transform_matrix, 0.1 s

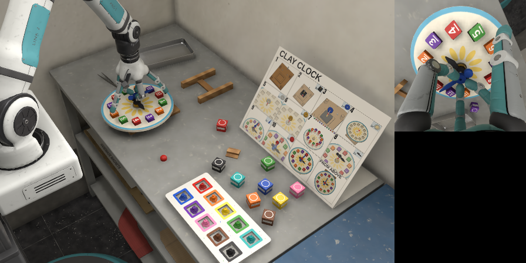R 489 254 869, 0 0 -100, 7 100 0, 17, tips 0 -16 133, 99 -32 141, 10 14 133, -10 13 132, -96 -31 142. Base. Camera -1 -877 1838, 39 61 -69, 82 -57 -3
matrix: -0.997 0.074 -0.001 0.489 0.074 0.997 -0.002 0.254 0.001 -0.002 -1.000 0.869; gripper: 0.017; thumb: 0.000 -0.016 0.133; index: 0.099 -0.032 0.141; middle: 0.010 0.014 0.133; ring: -0.010 0.013 0.132; little: -0.096 -0.031 0.142
base: 0.000 0.000 0.000

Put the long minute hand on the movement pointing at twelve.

matrix: -0.997 0.074 0.000 0.489 0.074 0.997 -0.001 0.254 0.000 -0.001 -1.000 0.866; gripper: 0.002; thumb: 0.000 -0.012 0.130; index: 0.104 -0.034 0.137; middle: 0.008 0.010 0.130; ring: -0.009 0.011 0.130
